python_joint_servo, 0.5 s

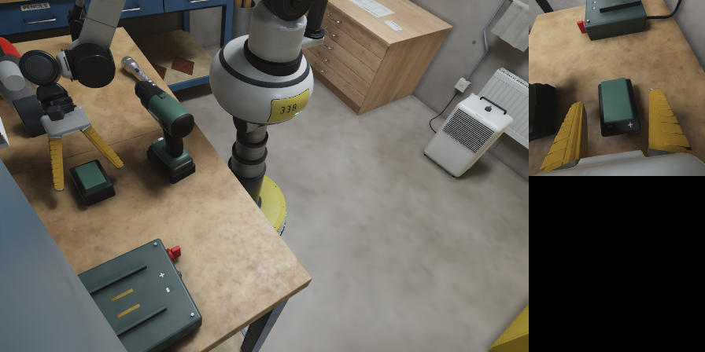R joints 96 62 152 38 95 -97, 135 -581 41, 63 3 -78, 5 -100 0, 111. Torso joints 257. Camera 736 -611 722, -46 46 -76, 56 82 15
arm.servo_j([1.669, 1.084, 2.659, 0.672, 1.663, -1.688])
arm.gripper.move(0.111)
torso.move(0.257)

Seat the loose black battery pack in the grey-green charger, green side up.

arm.servo_j([1.657, 1.105, 2.671, 0.672, 1.656, -1.679])
arm.gripper.move(0.055)
